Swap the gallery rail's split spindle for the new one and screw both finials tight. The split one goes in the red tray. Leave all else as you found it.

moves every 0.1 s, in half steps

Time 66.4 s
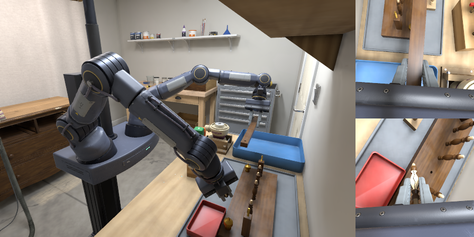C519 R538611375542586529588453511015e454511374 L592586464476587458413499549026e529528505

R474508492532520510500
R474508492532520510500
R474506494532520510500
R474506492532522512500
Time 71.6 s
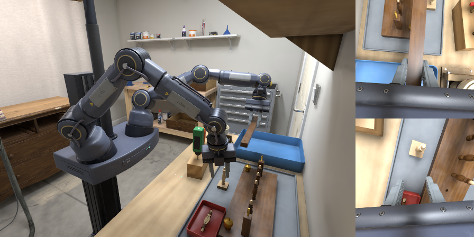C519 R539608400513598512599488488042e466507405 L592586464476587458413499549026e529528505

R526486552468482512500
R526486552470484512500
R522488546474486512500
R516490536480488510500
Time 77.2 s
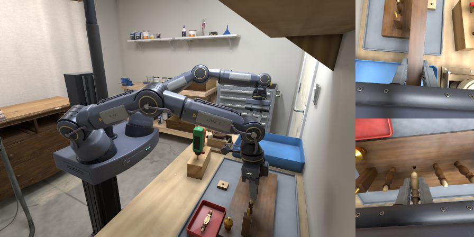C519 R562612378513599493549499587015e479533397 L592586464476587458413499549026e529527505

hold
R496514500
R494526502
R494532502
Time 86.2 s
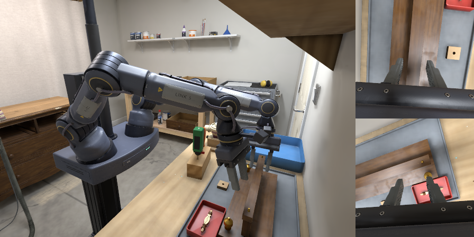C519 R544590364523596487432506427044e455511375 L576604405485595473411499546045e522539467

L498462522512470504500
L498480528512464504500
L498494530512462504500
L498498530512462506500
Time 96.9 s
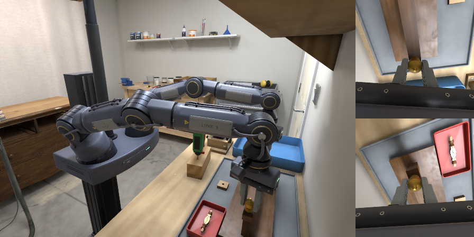C519 R549601355500600500434500575025e474537380 L588601425500600500434500575025e521536467

R494502502500614500500 L494502502500614500500
R494502502500610500500 L494502502500610500500
R494502502500614500500 L494502502500614500500
R494502502500614500500 L494502504500614500500
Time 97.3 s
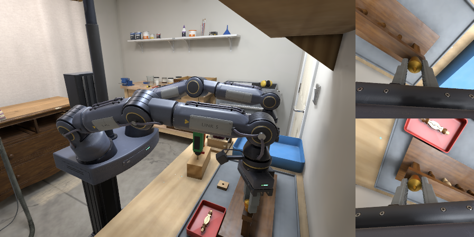C519 R549601355500600500507500600025e474537381 L588601425500600500507500600025e522536468

R494502502500614498500 L494502504500614500500
R494502504500612498500 L494502504500614500500
R494502504502612500500 L494502504500612500500
R494502504502612500500 L496502504500612500500
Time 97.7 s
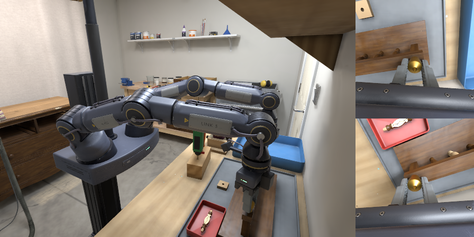C519 R548601355500600499577500564025e474536382 L588601424500600500576500565025e522536469

R496502504502610500500 L496502504500612500500
R496502504502612500500 L496502504500612500500
R496502504502612498500 L496502504500612500500
R496502504502610498500 L496502504500610498500
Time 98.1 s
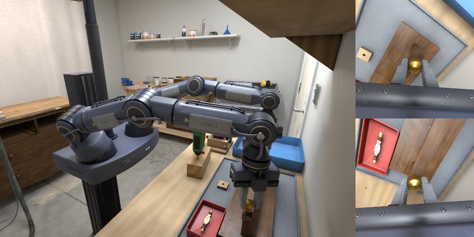C519 R548601354500600499600500491025e475536383 L588601424500600499600500491025e523537469

R496502504502610498500 L496502504500610498500
R498502504500614498500 L498502504502614498500
R498502504500614500500e502514498 L498502504502612498500
R498502504500610498500 L498502504500610498500
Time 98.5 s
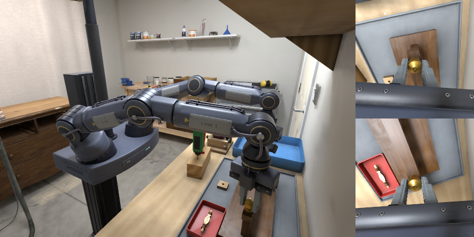C519 R548601355500600500563500422025e475536384 L587601424500600500563500423025e523537470

R498502504500614498500 L498502504500614500500
R498502504500612498500 L498502504500614500500
R498502504500604500500 L498502504500604498500
R498502502500568500500 L498502504500568498500
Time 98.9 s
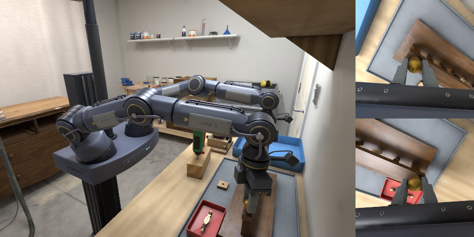C519 R548601355500600500493500400025e475535384 L587601425500600500493500400025e524537471

hold
L498502502500504500500
R498502502500500500500
hold
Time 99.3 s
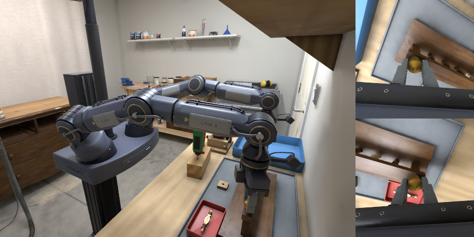C519 R548601355500600500487500401025e475536384 L587601425500600500488500401025e524537471

hold
R498502502500498498510 L498502502500500500510
hold
hold
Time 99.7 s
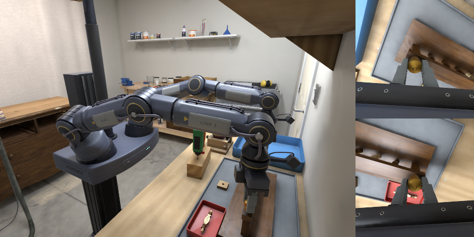C519 R548601355501600500488500401026e475535384 L587601425500600500487500401025e524537471

hold
R498500502500500500500
hold
R496496502500492500500 L496496504500492500500
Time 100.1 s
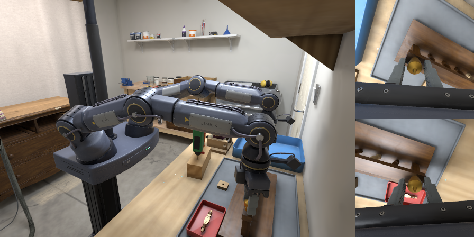C519 R548602355500600500487500401035e475535384 L588602425500600500488500401035e524537471

R496498502500456500500 L498498504500456500500
R498498502500418500500 L498498502500418500500
R498498502500398500500 L496498500500398500500
R496498502498392500500 L496498502500392500500
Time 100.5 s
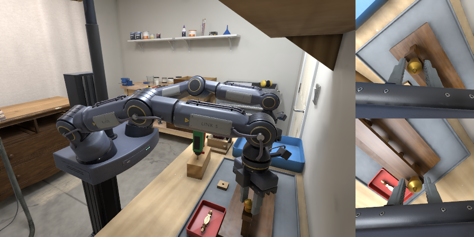C519 R549601355500600500535500406035e475536384 L588602425500600500535500406035e524538470

R496500502498392500500 L496498502500392500500
R496498502500390500500 L496498502500390500500
R496498500500390502500 L496498502500390500500
R496498500500390500500 L496498502500390500500
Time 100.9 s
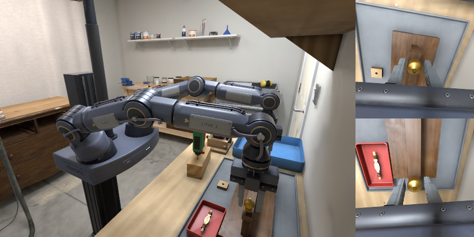C519 R549601355500600500594500466035e475536383 L588602425500600500594500466035e523537470

R496500502500392500500 L496498502500390500500
R494500502500392500500 L496498502500392500500
R496498502498390500500 L496498502500390500500
R498498502498390500500 L496498502500390500500
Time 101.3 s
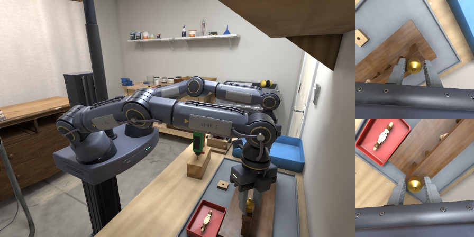C519 R548602355500600500591500541035e474536382 L588601425500600500591500542035e523537469

R496498502500390500500 L496500502500390500500
R496498502500392500500 L496500502500392500500
R496498502500392500500 L496498502500392500500
R496498502498390500500 L494498502498392500500
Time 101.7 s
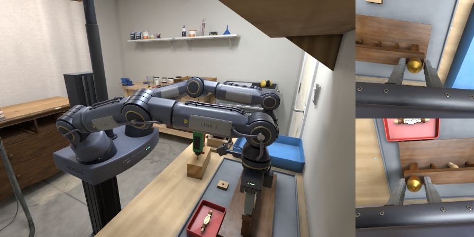C519 R548601355500600500546500589035e474536381 L588601425500600500545500589035e522537468

R496498500498390500500 L496498504500392500500
R496498502500392500500 L496498502500390500500
R496500502500392502500 L496498502500390500500
R496500502498390500500 L496498502498390500500
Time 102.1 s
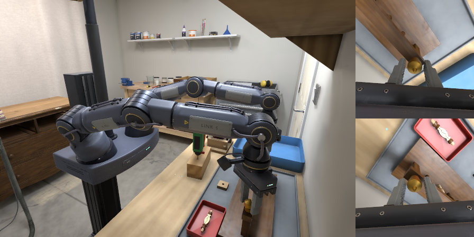C519 R548602355500600500461500592035e474537380 L588601425500600500461500592035e521536467

R496498502498390500500 L498498502500390500500
R496496502500392500500 L496498502500392500500
R498498502500390500500 L496500502500390500500
R496498502500392500500 L496498502500392500500
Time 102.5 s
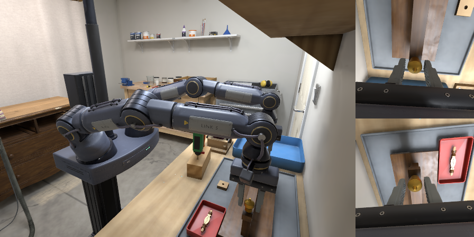C519 R548601355500600500408500540035e473537380 L588601425500600500408500539035e521536467

R496498502498390500500 L496498502500392500500
R496498500498390500500 L496498502500390500500
R498498502500390500500 L496498502500390500500
R496498502500400500500 L496498502500398500500
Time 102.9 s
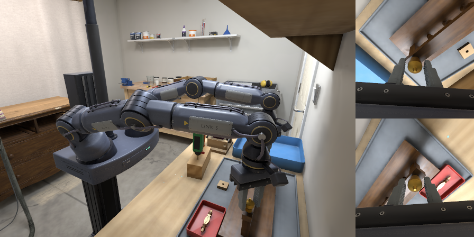C519 R548601355500600500407500465035e473538379 L588601425500600500407500464035e520536466

R496500502500432500500 L496498502500432498500
hold
hold
R498498502500500500483 L498500502500500500483
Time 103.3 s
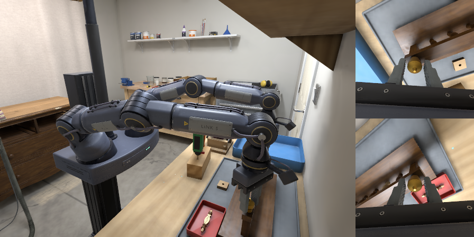C519 R548601355500600500416500446035e473538379 L588601425501600500416501446035e520535465

hold
hold
hold
hold
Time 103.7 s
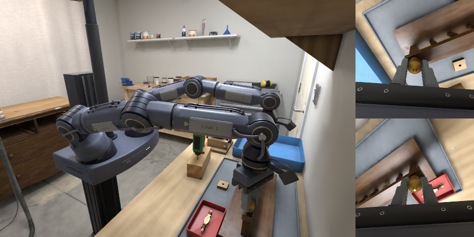C519 R548601355500600500416500446025e473538379 L588601425500600500416500446026e520536465

hold
R496498502500508498500 L496498502500508500491
R496498502500544498491 L496498502500544500500
R496498502500582500500 L496498502500582500500
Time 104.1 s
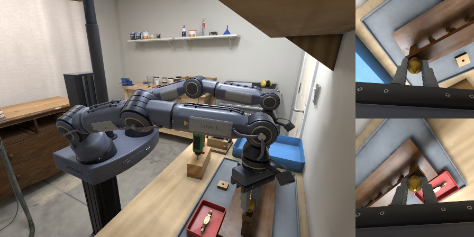C519 R548601355500600500407500464025e473538379 L588601425500600500407500464025e520536466

R496498502500604500500 L496498504500604500500
R496500502500608498500 L496498504500608500500
R496500502500610498500 L496498504500610500500
R496500502500608500500 L496498504500606500500
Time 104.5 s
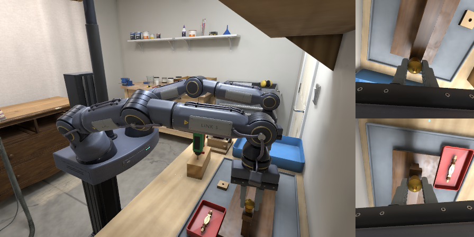C519 R548601355500600500407500538025e473537380 L588601425500600500407500538025e521536466

R496500502500610500500 L496498504500608500500
R496500502500610498500 L498498504500610500500
R496500502500608498500e502508496 L498498502500608500500
R496500502500610500500 L498498502500610498500
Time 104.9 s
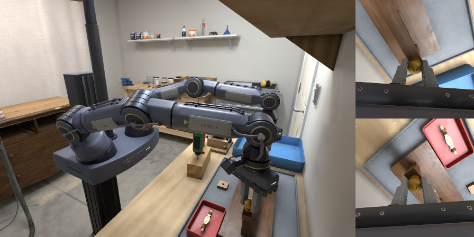C519 R548601355500600500451500587025e474537380 L588601425500600500451500587025e521536467

R498500502500610500500 L498498502500610498500
R498500502500608498500 L498498502500610498500
R498500502500608498500 L498498502500610500500
R498500502500610498500 L496498502500610500500
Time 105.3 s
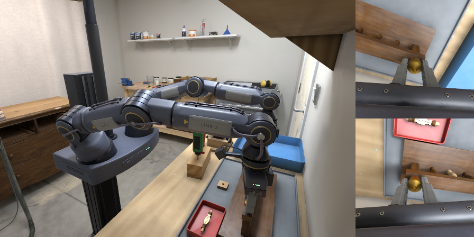C519 R548601355500600500535500594025e474537381 L588601425500600500535500593025e522537468

R498500502500610500500 L496498502500610498500
R498500502502610500500 L496498502500608498500
R498500502500610498500 L496498502500610500500
R498500502500610498500 L496498502502610500500
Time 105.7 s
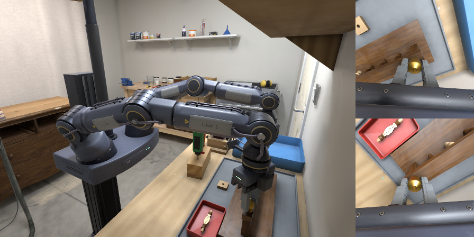C519 R548601355500600500586501551025e474537382 L588602425500600500586500551025e522536469

R498500502500610498500 L496498502500610500500
R498500502500610498500 L496498502500610500500
R498500502500610498500 L496498502500610498500
R498500502500608498500 L496498502500608498500
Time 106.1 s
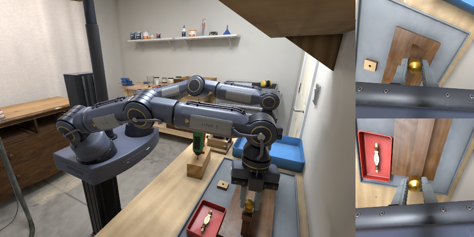C519 R548601355499600500594501467025e475537383 L588602425500600500595500467025e523537470

R498500502500608498500 L496498502500608500500
R496500502500610498500 L498498502500610498500
R496500502500610498500 L496498502500612498500
R496500502500608498500 L496500502500608498500
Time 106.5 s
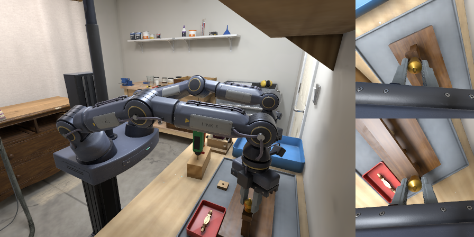C519 R548601355500600500545500411025e475536384 L588602425500600500545500411025e523537471

R496500502500608498500 L496500502500608500500
R496500502498604498500 L496500502500602500500
R496500502498566500500 L496498502500566500500
hold
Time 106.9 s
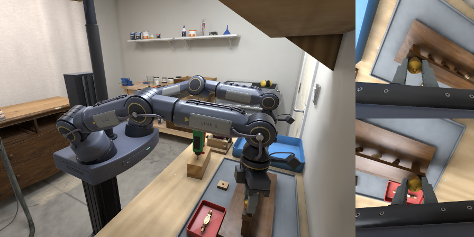C519 R548602355500600500490500401025e475535385 L588602425500600500490500400025e524537471

hold
hold
R496500502500500500510 L496498502500500500510
hold
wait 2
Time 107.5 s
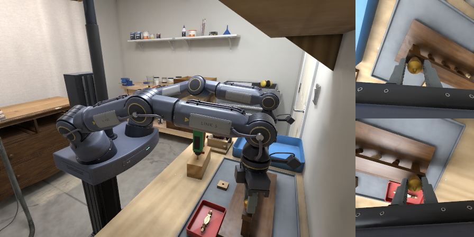C519 R548602355500600500488500401028e475535385 L588602425500600500488500401035e524538471

hold
hold
R496498500498476500500 L496500502500478500500
R496498500498436500500 L496500502500436500500
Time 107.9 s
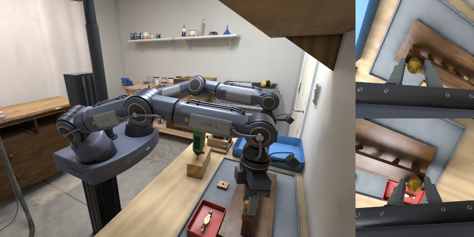C519 R548602355500600500499500400035e475536385 L588602425500600500499500400035e524538471

R498498502500404500500 L496498502500404500500
R496498502500394500500 L498498502500392500500
R496498502500390500500 L496498502498390500500
R496498500500390500500 L496498502500390500500
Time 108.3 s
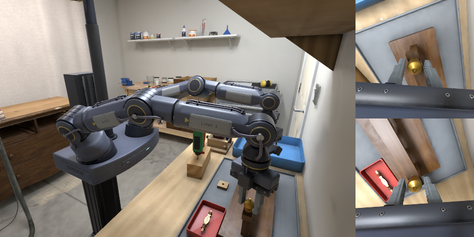C519 R548602355500600500568500426035e475536384 L588602425500600500568500427035e523537470

R496498502500392500500 L496498502500392500500
R496498502500392500500 L496500500500392500500
R496498502498390500500 L496498502500392500500
R496498500498390500500 L496498502500390500500
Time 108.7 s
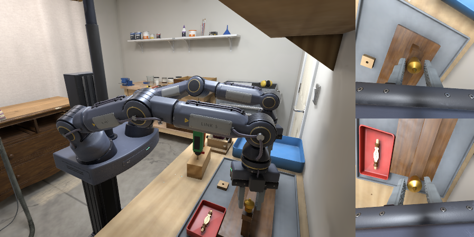C519 R548602355500600499600500494035e475536383 L588602425500600500600500494035e523537470

R496498500500394500500 L496498502500392500500
R496500502500392500500 L496498502500390500500
R496500502500392500500 L496498502500394500500
R496498502500390500500 L496500504500392500500
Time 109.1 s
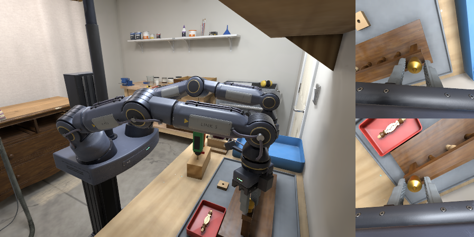C519 R548602355500600500576500566035e474536382 L588602425500600500576500565035e522537469

R496498502498392500500 L496498502500390500500
R498498502498392500500 L496498502500390500500
R496498502498390500500 L496498502498390500500
R496498502500392502500 L496500502498392500500
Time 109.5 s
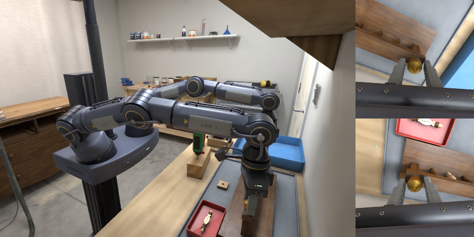C519 R548602355500600500509500600035e474536381 L588602425500600500509500600035e522536468

R496498502500392500500 L496498502500392500500
R496500502500390500500 L496498502500390500500
R496498500498390500500 L498498502500392500500
R496498502498390500500 L496498502500390500500
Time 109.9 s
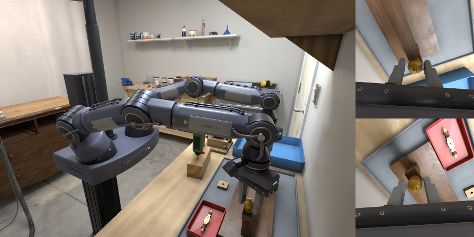C519 R548602355500600500436500577035e474537380 L588602425500600500436500577035e521536467

R496498502500392500500 L496500502500392500500
R496498502500394500500 L496498502498392500500
R498498502498392500500 L498498504500392500500
R498500502498392500500 L496498502500392500500
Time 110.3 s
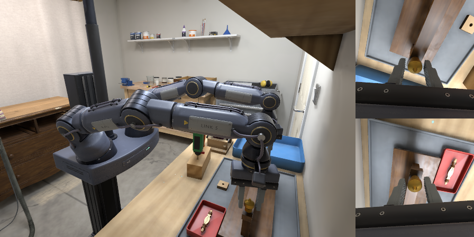C519 R548602355500600500401500511035e473537380 L588602425500600500401500511035e521536466

R496500502500390500500 L496500502500392500500
R496498502500392500500 L496498502500392500500
R496498502500414500500e500514494 L496498502500414500500
R496498502498454500500 L496498500500454500500
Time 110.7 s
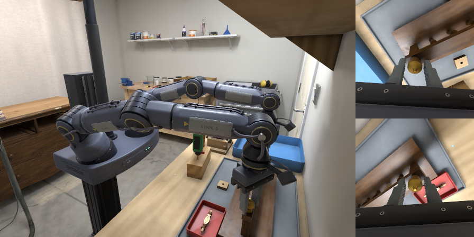C519 R548602355500600500413500451035e473538379 L588602425500600500413500451035e520536465

hold
hold
R498498502500500500483 L496500504500500498483
hold
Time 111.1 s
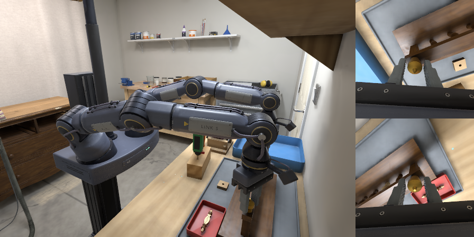C519 R548602355500600499416500446035e473538378 L588602425500600500416500446035e520536465

hold
R496500502
hold
hold
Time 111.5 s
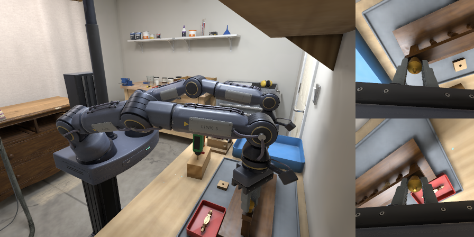C519 R548602355500600499416500446025e473538378 L588602425501600500416500446026e520536465

R496500502500524500500 L498498502500524500491
R496500502502564500491 L498498502500564500500
R496500502502596500500 L498498502500596500500
R496500502500608498500 L496498502500608500500
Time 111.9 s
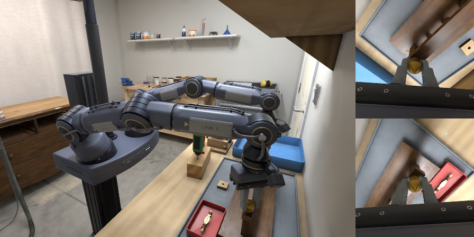C519 R548602355500600500402500482025e473539379 L588602425500600500402500481025e520536466

R496500502500608498500 L496498502500610500500
R498500502500610498500 L496498502500610500500
R498500502500610498500 L496498502500610500500
R498500502500610498500 L496498502500610500500
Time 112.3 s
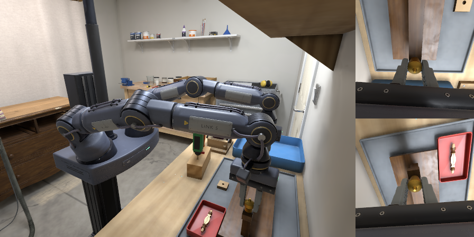C519 R548602355500600500423500563025e473537380 L588602425500600500422500563025e521536467

R498500502500610498500 L496498502500610500500
R498500502500608498500 L496498502500608500500
R498500502500610498500 L496498502500610500500
R498500502500610498500 L496498502500610500500
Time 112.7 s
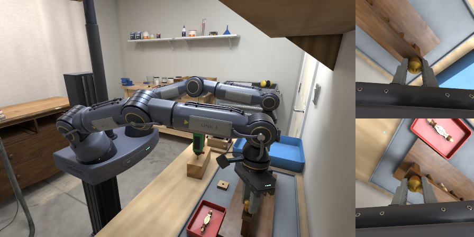C519 R548602355500600500488500599025e474537381 L588602425500600500488500599025e522536468

R498500502500606498500 L496498502500608500500
R498500502500608498500 L496498502500610498500
R498500502500610498500 L496498502500610498500
R498500502500608498500 L496498502500608500500
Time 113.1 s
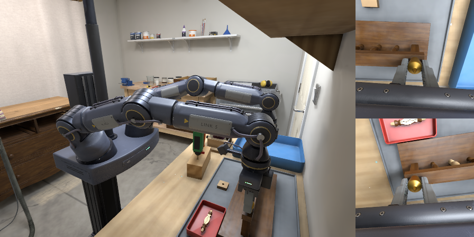C519 R548602355500600499562500579025e474536382 L588602425500600499562500579025e522536469

R498500502500608498500 L496498502502606500500
R498500500502606498500 L496498502502606500500
R498500500502610498500 L496498502500610498500
R498500500500608498500 L496498502500608498500
